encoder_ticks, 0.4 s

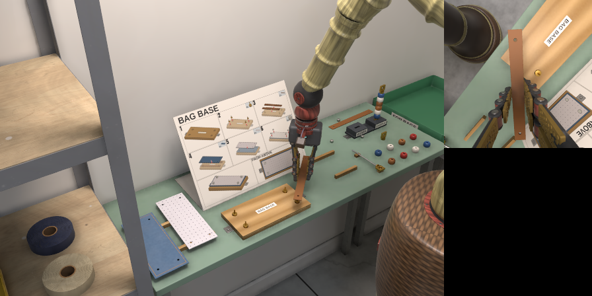R joints 15 13 45 97 0 24 58, 490 -120 80, 0 0 -100, 95 30 -1, 23. Torso joints 338. Base. Camera 42 965 975, 47 -68 -57, -84 -54 -4
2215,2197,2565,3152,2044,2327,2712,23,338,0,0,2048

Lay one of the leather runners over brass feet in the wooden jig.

2144,2224,2553,3120,2059,2340,2964,17,338,0,0,2048
